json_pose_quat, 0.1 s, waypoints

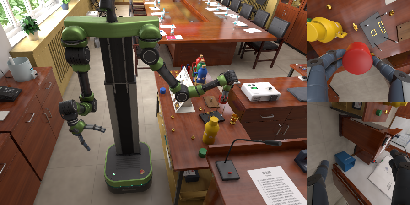R 459 -124 357, 25 76 -60, -28 65 70, 126, tips 0 -75 146, 12 74 147, -12 74 147. L 98 784 328, 0 0 -100, -90 44 0, 51, tips 0 33 144, 12 -35 146, -12 -35 147. Base. Camera 1227 130 1217, -78 8 -62, 9 100 1
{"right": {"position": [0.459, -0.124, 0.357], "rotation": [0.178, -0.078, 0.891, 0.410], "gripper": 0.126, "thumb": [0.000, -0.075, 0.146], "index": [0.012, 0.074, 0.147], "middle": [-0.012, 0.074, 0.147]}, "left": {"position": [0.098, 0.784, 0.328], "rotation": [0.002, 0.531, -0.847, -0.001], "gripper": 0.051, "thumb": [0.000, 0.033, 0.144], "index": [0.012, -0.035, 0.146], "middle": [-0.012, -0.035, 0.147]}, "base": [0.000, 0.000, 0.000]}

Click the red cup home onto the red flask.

{"left": {"position": [0.097, 0.784, 0.328], "gripper": 0.036, "thumb": [0.000, 0.001, 0.132], "index": [0.012, -0.007, 0.138], "middle": [-0.012, -0.007, 0.139]}, "base": [-0.058, 0.004, 0.000]}
